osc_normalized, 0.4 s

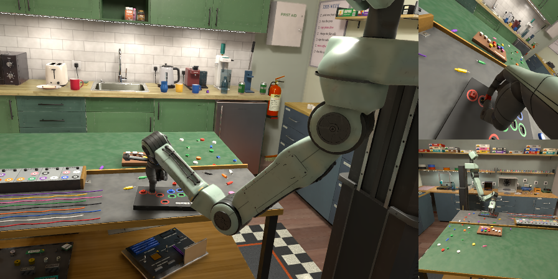R 385 -580 37, -1 0 -100, -31 -95 0, 3, tips 22 39 129, 25 69 131, 8 54 76, -13 52 67. Base. Camera 580 552 630, -32 -89 -31, -95 31 7

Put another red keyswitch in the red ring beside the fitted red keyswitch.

[0.010, 0.002, -0.040, 0.000, 0.000, 0.000, 0.99, 0.000, 0.000, 0.000, 0.000, 0.000, 0.000, 0.000, 0.000, 0.000, 0.000, 0.000, 0.000, 0.000, 0.000, 0.000]
